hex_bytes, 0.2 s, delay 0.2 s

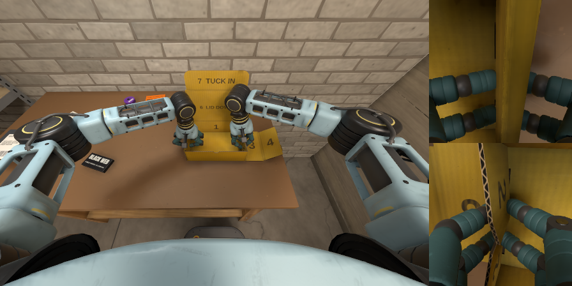R 122 500 351, 22 97 -7, -97 22 -5, 0, tips 19 -3 130, 19 12 132, -19 6 129, -19 -8 131. L -110 524 356, -5 100 1, -100 -5 -1, 4, tips 19 11 105, 19 -9 104, -19 -9 104, -19 10 102. Base. Head 0 55. Camera 1402, 0 82 57, 100 0 0

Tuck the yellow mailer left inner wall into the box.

800800800800800800FFF80080080080080080080080080080080080080880381F800800800FFF8008008008007F58138007EB810800800800800800800800800
